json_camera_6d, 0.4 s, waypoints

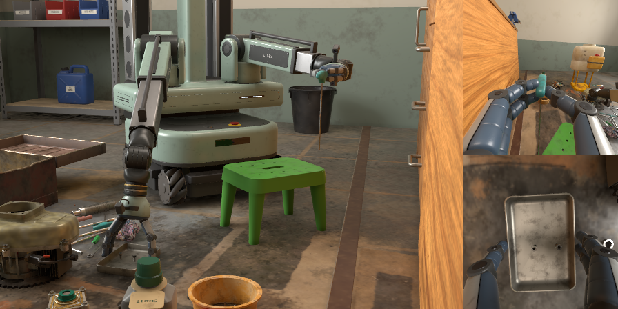R -264 254 1466, -8 100 -5, -96 -6 29, 110, tips 0 -63 149, 12 64 149, -12 64 149. L 269 -229 1632, -38 19 -91, -93 -8 37, 5, tips 0 13 144, 12 -11 146, -12 -8 146. Camera 585, 0 -98 -21
{"right": {"position": [-0.264, 0.254, 1.466], "rotation": [-0.284, -0.073, -0.956, -0.955, -0.064, 0.288], "gripper": 0.110, "thumb": [0.000, -0.063, 0.149], "index": [0.012, 0.064, 0.149], "middle": [-0.012, 0.064, 0.149]}, "left": {"position": [0.269, -0.229, 1.632], "rotation": [0.001, -0.978, -0.209, -0.925, -0.080, 0.371], "gripper": 0.005, "thumb": [0.000, 0.013, 0.144], "index": [0.012, -0.011, 0.146], "middle": [-0.012, -0.008, 0.146]}}

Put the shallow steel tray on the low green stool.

{"right": {"position": [-0.264, 0.264, 1.467], "rotation": [-0.283, -0.075, -0.956, -0.955, -0.065, 0.288], "gripper": 0.126, "thumb": [0.000, -0.072, 0.145], "index": [0.012, 0.070, 0.147], "middle": [-0.012, 0.070, 0.147]}, "left": {"position": [0.269, -0.229, 1.632], "rotation": [0.002, -0.978, -0.208, -0.925, -0.081, 0.371], "gripper": 0.000, "thumb": [0.000, -0.004, 0.137], "index": [0.012, 0.005, 0.138], "middle": [-0.012, 0.007, 0.138]}}
